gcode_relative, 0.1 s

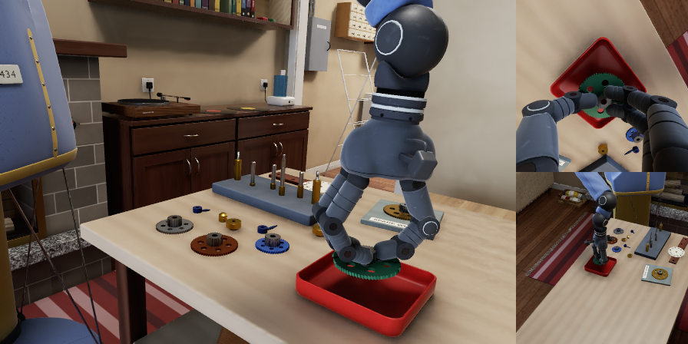R 916 -350 50, -6 -2 -100, -97 -25 6, 10, tips 0 -18 158, 15 12 160, -15 17 161. Camera 845 -823 278, -15 95 -26, 98 17 4

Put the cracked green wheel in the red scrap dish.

G91 G1 X1.3 Y0.0 Z-2.7 A0.0 B0.0 C0.0 S0.0
M100 (middle) 0.0 -1.4 -1.0
